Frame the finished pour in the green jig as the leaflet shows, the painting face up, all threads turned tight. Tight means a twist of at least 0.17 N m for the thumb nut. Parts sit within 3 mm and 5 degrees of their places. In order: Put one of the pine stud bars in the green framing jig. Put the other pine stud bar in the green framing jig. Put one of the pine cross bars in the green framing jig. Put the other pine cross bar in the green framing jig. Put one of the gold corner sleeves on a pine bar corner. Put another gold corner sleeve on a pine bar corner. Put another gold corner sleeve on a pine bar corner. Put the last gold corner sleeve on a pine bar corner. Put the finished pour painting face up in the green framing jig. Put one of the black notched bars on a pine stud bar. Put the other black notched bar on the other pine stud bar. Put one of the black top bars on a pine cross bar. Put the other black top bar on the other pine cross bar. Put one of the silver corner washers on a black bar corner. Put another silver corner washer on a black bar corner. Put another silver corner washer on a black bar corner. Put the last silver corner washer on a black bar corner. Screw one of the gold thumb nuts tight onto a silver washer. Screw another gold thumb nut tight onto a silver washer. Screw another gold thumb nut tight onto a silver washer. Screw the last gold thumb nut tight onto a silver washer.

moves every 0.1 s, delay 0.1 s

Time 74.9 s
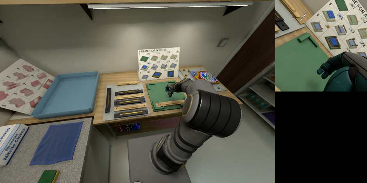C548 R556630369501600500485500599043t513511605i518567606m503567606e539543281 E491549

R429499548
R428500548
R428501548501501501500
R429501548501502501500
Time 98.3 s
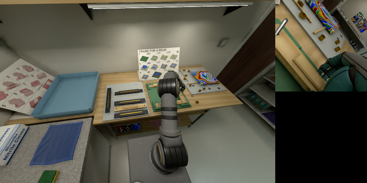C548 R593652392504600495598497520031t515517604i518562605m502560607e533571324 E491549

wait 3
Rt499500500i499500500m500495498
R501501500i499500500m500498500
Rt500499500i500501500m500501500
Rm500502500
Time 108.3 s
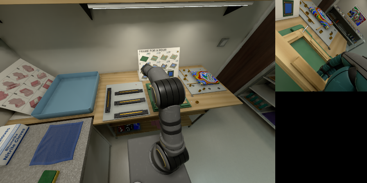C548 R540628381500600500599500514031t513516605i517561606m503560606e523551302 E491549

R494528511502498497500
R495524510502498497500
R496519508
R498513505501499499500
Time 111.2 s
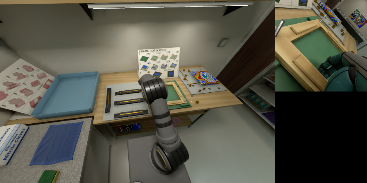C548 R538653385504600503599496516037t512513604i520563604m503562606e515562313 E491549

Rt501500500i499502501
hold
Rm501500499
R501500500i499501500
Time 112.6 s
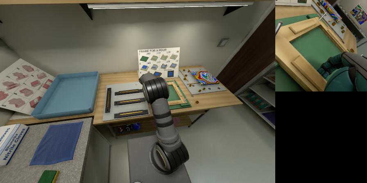C548 R537652384500600500599500514043t513511604i518567605m504567605e516561313 E491549

hold
Rt501506500i500493500m500494500
hold
hold
hold
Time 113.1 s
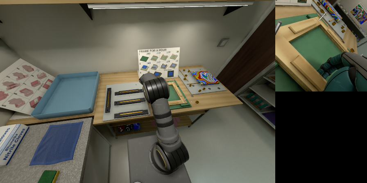C548 R537652384500600501599500514035t513515604i518562605m504563605e517561313 E491549

Rt500504500i500496501m499498500
Rt501506500i500495501
Rt501508500i500494501m499497501
Rt501510500i500493500
Rt501511499i499492498m500496500
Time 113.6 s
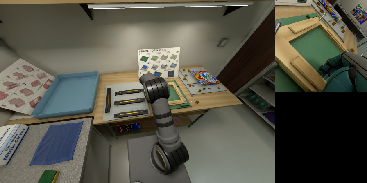C548 R538651384500600501599500514032t513516605i518561606m503562606e517561313 E491549

Rt501512498i499493497m501496498
hold
hold
hold
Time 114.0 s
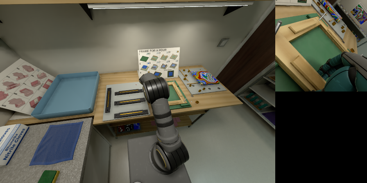C548 R537652384500600500599500514031t513517605i517561606m503561606e517561313 E491549

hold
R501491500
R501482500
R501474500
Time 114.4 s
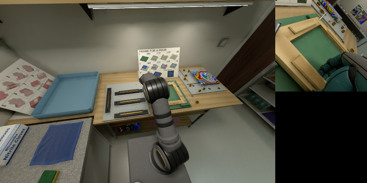C548 R538650384500600500599500514031t514517605i517561605m504561605e517560312 E491549

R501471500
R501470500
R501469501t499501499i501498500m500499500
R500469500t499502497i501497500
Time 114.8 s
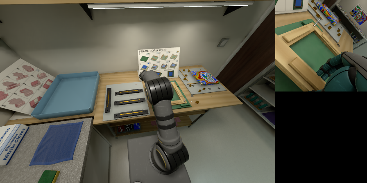C548 R538640384500600501599500514032t513516605i517561605m504561605e518557308 E491549

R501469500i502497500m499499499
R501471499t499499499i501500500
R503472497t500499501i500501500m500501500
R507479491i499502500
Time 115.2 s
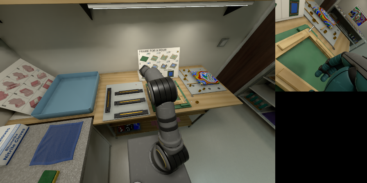C548 R538631384500600501599500514028t513518603i519559605m503560605e520554305 E491549

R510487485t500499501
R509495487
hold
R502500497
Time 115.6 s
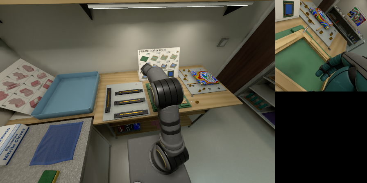C548 R540627380500600501599500514030t513517604i518560605m503561605e522551301 E491549

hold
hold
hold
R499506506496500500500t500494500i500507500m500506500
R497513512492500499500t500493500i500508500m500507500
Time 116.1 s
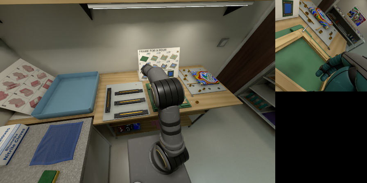C548 R540627380500600500599500514030t513517604i518560605m503561605e522551301 E491549

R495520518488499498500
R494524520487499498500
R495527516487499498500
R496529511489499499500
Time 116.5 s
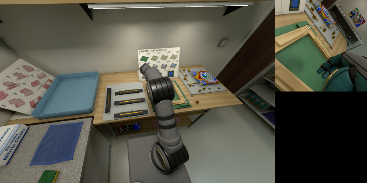C548 R539635385502599486599500514044t512511604i518568605m503568605e519560312 E491549

R499529504492499499500
R500528499
R501523497
R501518496
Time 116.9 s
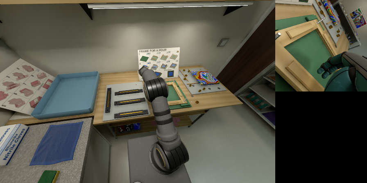C548 R538643386503598479599500515044t512511604i518568605m503568605e518565317 E491549

R501511497
hold
hold
hold
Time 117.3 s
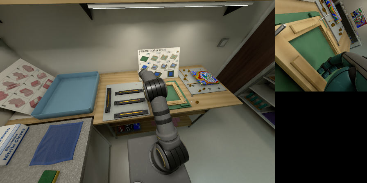C548 R538647385503598479599500515044t512511604i518568605m503568605e517566318 E491549

hold
Rt500506500i500495500m500495500
hold
Ri500495500m500495500
Rt500504500i500495500m500495500
Rt500504500i500495500m500495500
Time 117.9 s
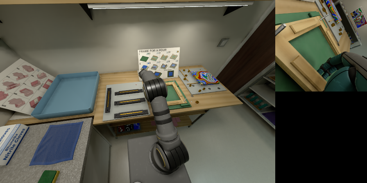C548 R538647385503598479599500515034t513516604i518563605m503563605e517566318 E491549

Rt500499500i500498500m500499500
Rt501507499i500496499m500498499
Rt501516497i499491498m500496499
Rt502523494i499487497m500494498
Rm500494498
Rt502522494i500485496m500491497
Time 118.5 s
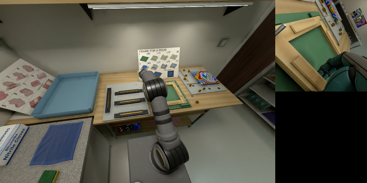C548 R538647385503598479599500515031t513518604i517561605m503561605e517566318 E491549

hold
hold
hold
R500498500501500501500
R500497499502500501500
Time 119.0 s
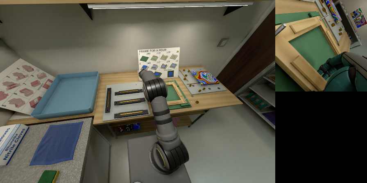C548 R538646385503598480599500515030t513518604i518560605m503561605e517566318 E491549

R500495499504501501500
R501493498505501501500
R500491498505501501500
R500491498506501501500
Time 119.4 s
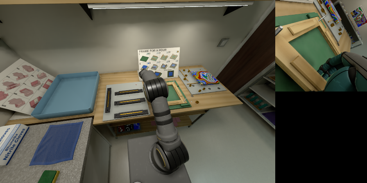C548 R538645385502599483599501514030t513517604i518560605m503561605e517564316 E491549

R500492499506501501500
R500493498506501501500
R500493499505501501500
R500494499505501500500
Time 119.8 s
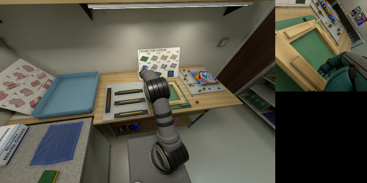C548 R538643384501599490599501513030t513517604i518560605m503561605e518561313 E491549

R500496499
R500497499503500500500
hold
hold
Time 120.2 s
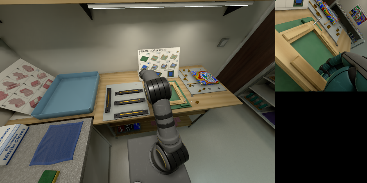C548 R538641384501600494599500513030t513517604i518560605m503561605e518559311 E491549

R501499500
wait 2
R501500500
R501502500501500501500
R501504500
R501505500
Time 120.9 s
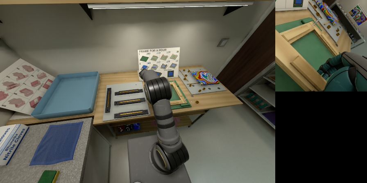C548 R538641384500600495599500513030t513517604i518560605m503561605e518559311 E491549

R501506500501500500500
R501506500502500500500
hold
R500502500
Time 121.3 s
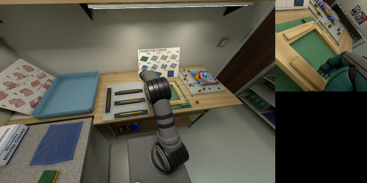C548 R538643384500600496599501513030t513517604i518560605m503561605e517559311 E491549

hold
hold
hold
R501504500501500500500m501492498
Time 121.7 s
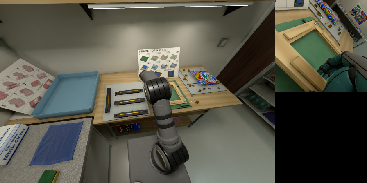C548 R538644384500600497599500513030t513517604i518560605m503561605e517559311 E491549

R501508500502500501500
R501512500
R500514500503500501500
R500513500
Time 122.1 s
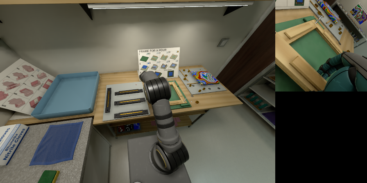C548 R538647384499600499599501513030t513517604i518560605m504561605e517560311 E491549

R500512500
R500508501
hold
hold
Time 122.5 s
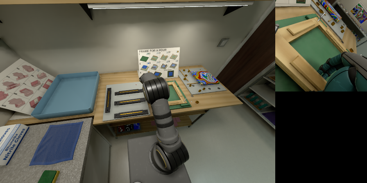C548 R538650384499600501599501513030t513517604i518560605m504561605e516561312 E491549

hold
R501500499
R501500498
hold
hold
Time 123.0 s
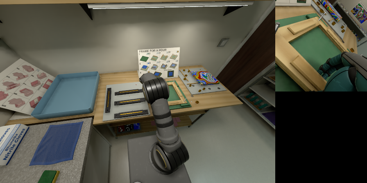C548 R538651384499600501599501513030t513517604i518560605m504561605e516561312 E491549

R501500500
R501501501
R501503501
R500504501
hold
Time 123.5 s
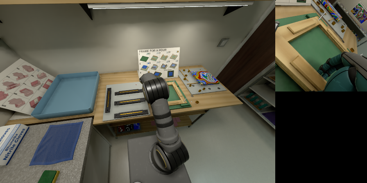C548 R538651384499600501599501513030t513517604i518560605m504561605e516561312 E491549

hold
hold
R501500500
hold
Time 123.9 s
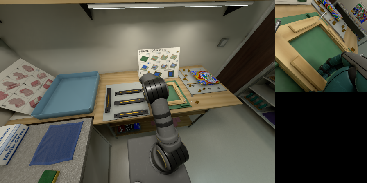C548 R538652384499600501599501513030t513517604i518560605m504561605e516561313 E491549

hold
R501500500
R501501500499501499500
R501502500
R501503500
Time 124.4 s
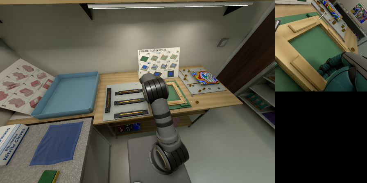C548 R538652384500600500599500512030t513517604i518560605m504561605e516562313 E491549

hold
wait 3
R500501500t501511498i499493499m500496499
Rt500501500i500500501m500499500
Rt500499500i500501500m500501500
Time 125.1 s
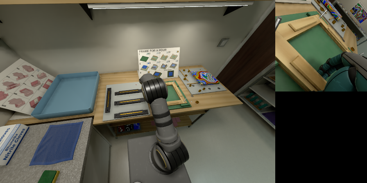C548 R538653384500600500599500512032t513517604i518561606m504561605e515562314 E491549

Rt500498500i500501500m500502500
Rt500498500i500502499m500502500
R501498500t500498500i500503500m500503500
R501487500t500496500i500505500m500504500
R501473500
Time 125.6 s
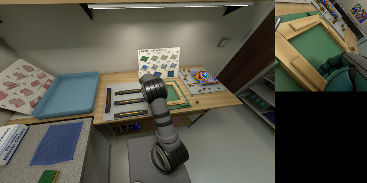C548 R538653384500600500599500512036t513514605i518563605m504564605e515562314 E491549

R501454500t500498500
R501442500
R501441500
R501451500m499500500
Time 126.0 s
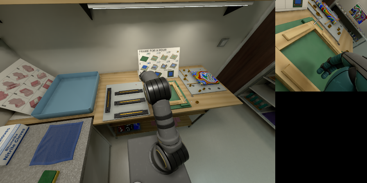C548 R538642384500600500599500512043t512511604i518567605m504567605e517558309 E491549

R501468500
hold
hold
hold
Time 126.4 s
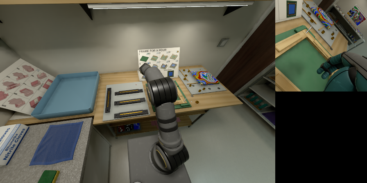C548 R538629384500600500599500512043t512511604i518567605m503567605e519554305 E491549

hold
hold
B501495500
B503486500
R502500501 B506476500
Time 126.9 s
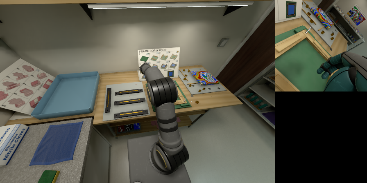C548 R538629384500600500599500512043t512511604i518567605m503567605e520554305 E491549

B509467500
B511458500
B513450500
B515444500
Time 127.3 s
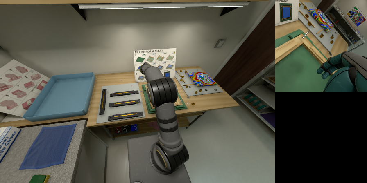C548 R538629384500600500599500512043t512511604i518567605m503567605e523554306 E491549

B516438500
B517434500
B518432500
B518432500
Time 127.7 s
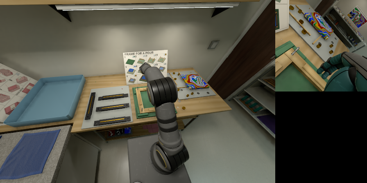C548 R538629384500600500599500512043t512511604i518567605m503567605e523554307 E491549

B518432500
B517434500
B516437500
B515443500
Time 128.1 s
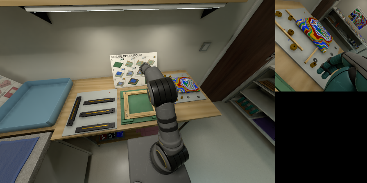C548 R538629384500600500599500512043t512511604i518567605m503567605e522554306 E491549

B513449500
B511457500
B509465500
B507474500
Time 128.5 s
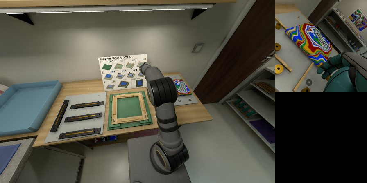C548 R538629384500600500599500512043t512511604i518567605m503567605e520554306 E491549

B504484500
hold
hold
hold
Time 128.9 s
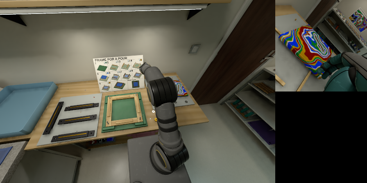C548 R538629384500600500599500512043t512511604i518567605m503567605e519554305 E491549

hold
hold
hold
hold
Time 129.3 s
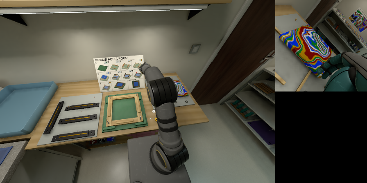C548 R538629384500600500599500512043t512511604i518567605m503567605e519554305 E491549

R499502491500503500500t500504500i500496500m500496500
R497506481500507500500t500505500i500495500m500495500
R495518474500514500500t500505500i500495500m500495500
R494531473500519500500t500505500i500496500m500496500
R496537480500518500500t500505499i499496499
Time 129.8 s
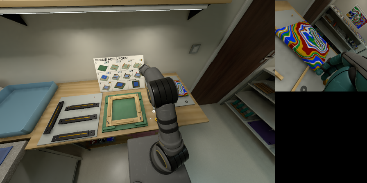C548 R537632379500600500600500503034t513516605i518563606m503562605e518554304 E491549

R498535488500513500500t500501500i500498500
R500524495500507500500t500504499i500496499m500498499
Rt501510498i500492499m500496499
Rt500500501i500501500m501500500
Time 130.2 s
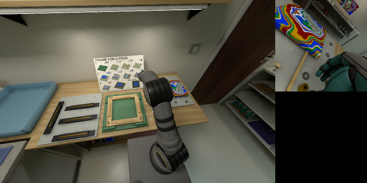C548 R536642374500600500599500489028t513519604i518560605m503560605e516556307 E491549

Rt500497501m500501501
Ri500505501
Rm500501500
R501504500
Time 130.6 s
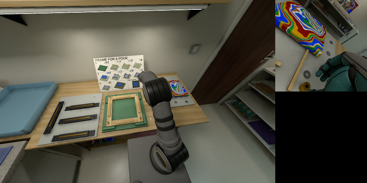C548 R536643374500600500599500488027t513520605i518560605m503560606e516557307 E491549

R504511500
R505518500
R505522501500501500500
R503522500
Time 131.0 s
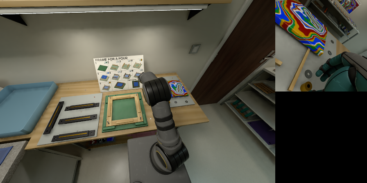C548 R537646374500600500599500488029t513519605i518560605m504560605e515558309 E491549

R501519500
R501513500
hold
hold
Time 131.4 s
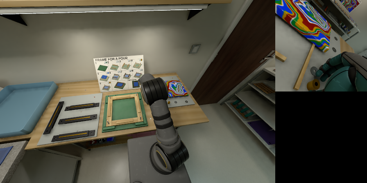C548 R537652374500600500599500488029t513519605i518560605m504560605e515560311 E491549

hold
hold
Rt500506500i500494500m500495500
hold
Rt500506500i500494500m500495500
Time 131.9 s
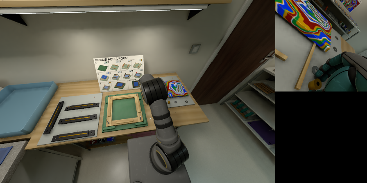C548 R537653374500600500599500488022t513522605i518556606m504557605e515560311 E491549

Rt500505500i500494500m500495500
Rt500505500i500494500m500495500
Rt500505500i500494500m500495500
Rt500500499i500499500m500495500
